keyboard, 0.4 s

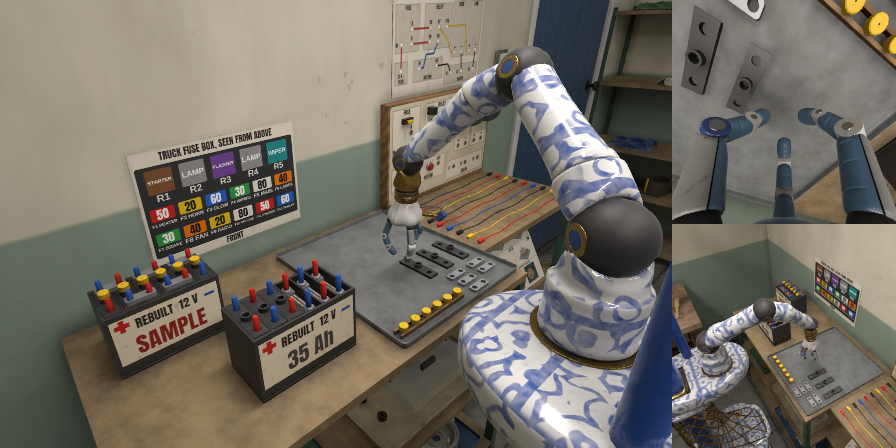R 158 573 973, -1 100 -1, -76 -1 -65, 37, tips 0 -26 147, 23 14 147, -23 14 147. Base. Camera 666, -2 45 90, 100 4 0

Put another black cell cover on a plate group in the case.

> d44 f35 w44 e1
